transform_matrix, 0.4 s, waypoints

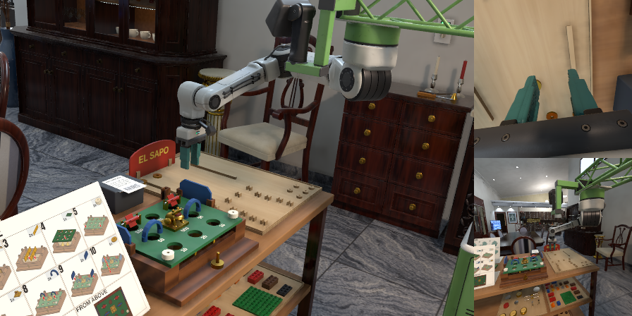R 819 109 114, 0 0 -100, -1 100 0, 42. Base. Camera -113 1368 720, 48 -80 -35, -84 -54 8
matrix: -1.000 -0.005 -0.004 0.819 -0.005 1.000 -0.003 0.109 0.004 -0.003 -1.000 0.114; gripper: 0.042
base: 0.000 0.000 0.000

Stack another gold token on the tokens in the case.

matrix: -1.000 -0.004 0.001 0.870 -0.004 1.000 -0.003 0.061 -0.001 -0.003 -1.000 0.058
